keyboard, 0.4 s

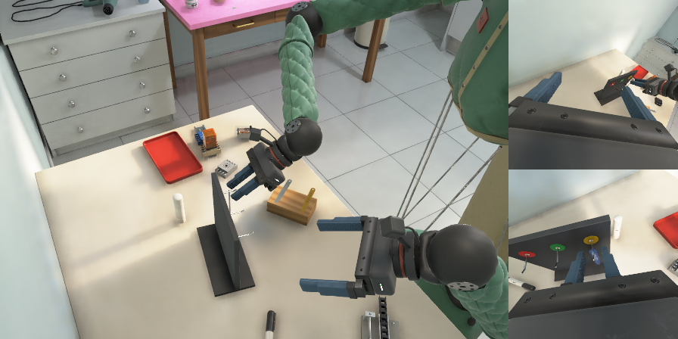R -35 774 726, -76 61 -23, -30 0 95, 30. L 110 581 408, -87 39 29, 32 0 95, 110. Camera 939, 1 70 72, 100 -2 0

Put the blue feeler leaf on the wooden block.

R> a8 f6 s3
